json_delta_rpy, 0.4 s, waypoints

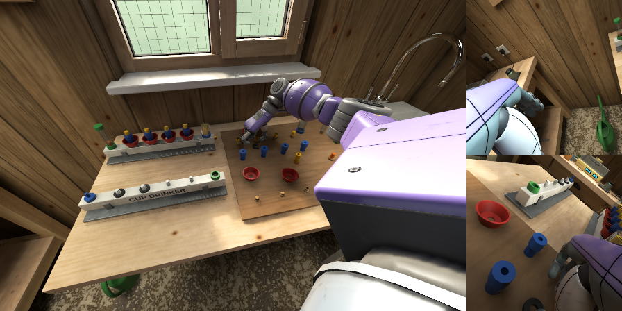R 467 -484 34, 0 1 -100, 34 94 1, 28, tips 16 17 107, 16 76 107, 6 44 74, -10 40 66. L 400 361 341, 0 0 -100, -100 0 0, 96, tips 15 12 123, 21 -106 124, 4 -106 125, -13 -107 122. Base. Head -44 44. Camera 147 -57 474, 52 -50 -70, -69 -72 0

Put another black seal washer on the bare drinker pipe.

{"right": {"position": {"x": -1.0, "y": -9.2, "z": -18.8}, "rotation": {"roll": -0.7, "pitch": 0.0, "yaw": 1.5}, "thumb": {"thumb_x": 0.1, "thumb_y": -0.6, "thumb_z": -0.1}, "middle": {"middle_x": 0.0, "middle_y": 0.0, "middle_z": 0.1}, "ring": {"ring_x": 0.0, "ring_y": 0.3, "ring_z": -0.3}}, "left": {"position": {"x": 0.1, "y": 0.2, "z": -0.4}}, "base": {"forward": 0.1, "left": 0.1, "turn_left": 0.0}}
